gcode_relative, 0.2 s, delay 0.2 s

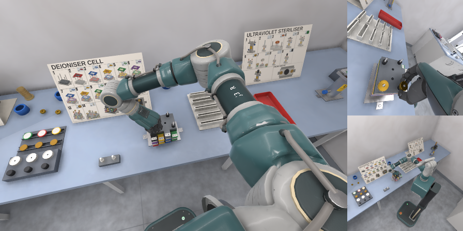R 468 -109 133, 1 0 -100, -66 -75 -1, 21, tips 15 26 125, 24 61 126, 6 62 126, -10 40 66, -22 39 59. Base. Head -27 55. Camera 119 -35 715, 51 -26 -82, -45 -89 0

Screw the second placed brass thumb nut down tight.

G91 G1 X0.0 Y0.4 Z-0.1 A0.2 B-0.1 C-23.5 S1.9
M100 (thumb) 1.7 13.3 -4.7
M100 (index) -0.9 -6.1 -1.8
M100 (middle) -0.9 -6.7 -2.2
M100 (ring) 0.0 0.0 -1.5
M100 (little) 0.5 0.1 -1.5
